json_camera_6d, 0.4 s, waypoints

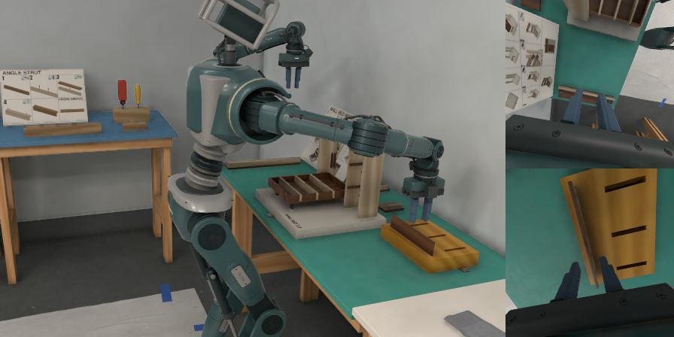R 484 142 1555, -4 95 32, 94 -7 33, 33. L 154 -324 2072, -4 95 32, -94 8 -33, 24. Base. Camera 744, 3 -95 -32
{"right": {"position": [0.484, 0.142, 1.555], "rotation": [-0.336, -0.316, 0.887, 0.941, -0.073, 0.331], "gripper": 0.033}, "left": {"position": [0.154, -0.324, 2.072], "rotation": [0.338, 0.313, -0.887, -0.940, 0.076, -0.332], "gripper": 0.024}, "base": [0.000, 0.000, 0.000]}

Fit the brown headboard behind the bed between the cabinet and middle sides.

{"right": {"position": [0.481, 0.195, 1.573], "rotation": [-0.337, -0.315, 0.887, 0.941, -0.074, 0.331], "gripper": 0.033}, "left": {"position": [0.154, -0.324, 2.072], "rotation": [0.338, 0.313, -0.887, -0.940, 0.076, -0.332], "gripper": 0.024}, "base": [0.000, 0.000, 0.000]}
